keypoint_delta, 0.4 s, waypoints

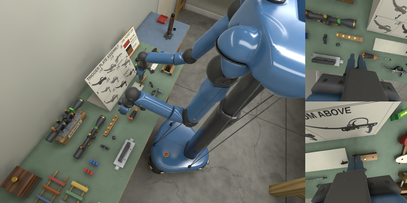R 38 1109 930, 0 100 0, 35 0 94, 5. L -64 957 536, -23 97 11, 40 -1 92, 12. Base. Camera 1150, 10 84 54, 99 -12 0

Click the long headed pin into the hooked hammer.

R500488500502500504498500496 L500499500 B500501500
